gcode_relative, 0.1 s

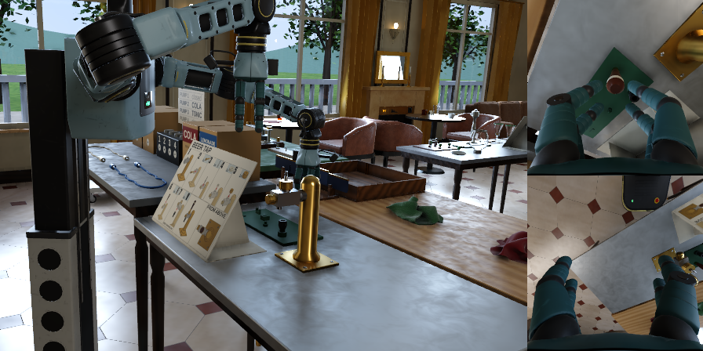R 372 -301 419, 0 0 -100, 0 100 0, 112, tips 19 -66 131, 19 66 131, -19 66 131, -19 -66 131. L 560 218 149, 0 0 -100, -38 -93 0, 32, tips 18 24 131, 19 -24 131, -19 -24 131, -19 24 131. Base. Camera 364 -1348 544, 4 98 -22, 100 -3 4

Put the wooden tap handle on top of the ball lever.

T2 G91 G1 X0.2 Y0.1 Z-7.5 A0.0 B0.0 C0.0 S32.1
